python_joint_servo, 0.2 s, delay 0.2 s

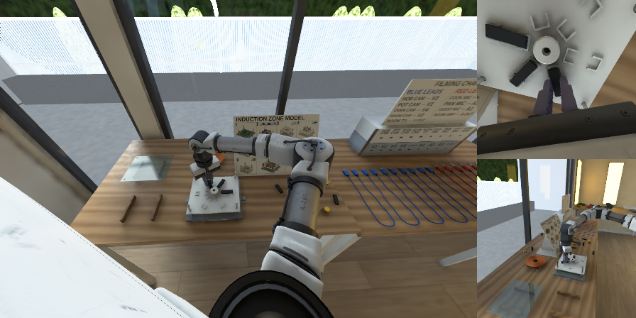R joints 6 97 -98 103 -85 81 -142, 593 353 69, 0 -1 -100, -86 52 0, 14. Torso joints 672. Base. Camera 245 36 630, 66 32 -68, 44 -90 0
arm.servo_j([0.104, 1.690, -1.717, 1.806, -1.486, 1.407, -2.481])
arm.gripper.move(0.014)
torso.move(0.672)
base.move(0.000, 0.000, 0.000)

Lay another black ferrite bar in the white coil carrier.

arm.servo_j([0.105, 1.690, -1.717, 1.807, -1.486, 1.406, -2.481])
arm.gripper.move(0.029)
